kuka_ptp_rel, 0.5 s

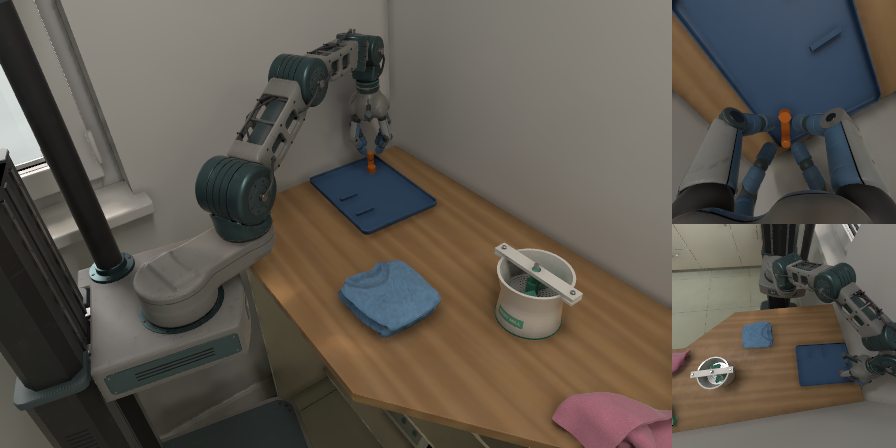R joints -24 -15 55 49 -1 74 -72, 625 398 91, 2 2 -100, -37 93 1, 38, tips 0 -29 157, 28 0 158, 0 28 157, -28 0 157. Torso joints 578. Base. Camera 129 -781 793, 24 76 -60, 93 -36 -8

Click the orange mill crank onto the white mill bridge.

PTP_REL {A1 -0.75, A2 0.53, A3 3.45, A4 -2.19, A5 1.11, A6 0.02, A7 -2.69}
GRIP(37.7)
